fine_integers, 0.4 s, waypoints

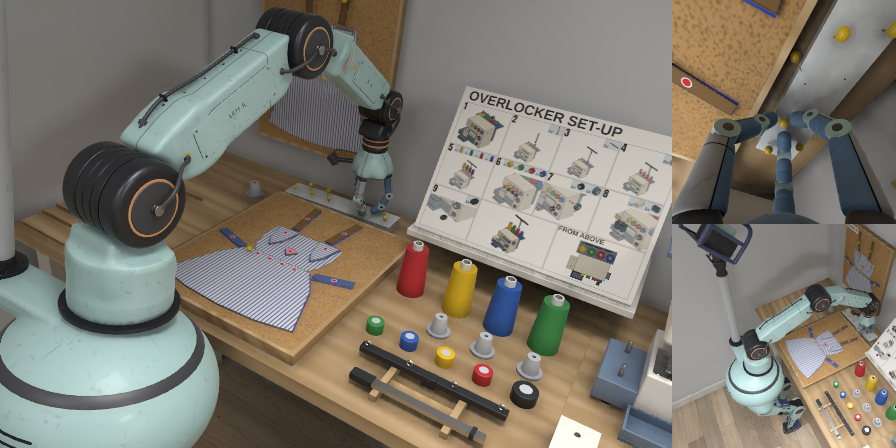R 614 -66 20, 0 0 -100, 100 -3 0, 19, tips 0 -17 147, 15 8 147, -15 9 146. Base. Camera -525 -574 668, 78 40 -49, 50 -86 9
61353,-6563,2025,-22510,-21846,23,1857,0,-1711,14670,1488,831,14657,-1519,907,14631,0,0,0

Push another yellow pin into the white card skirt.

61337,-6564,2015,-22508,-21846,22,496,0,-872,14679,775,419,14674,-907,495,14650,7,-1,0
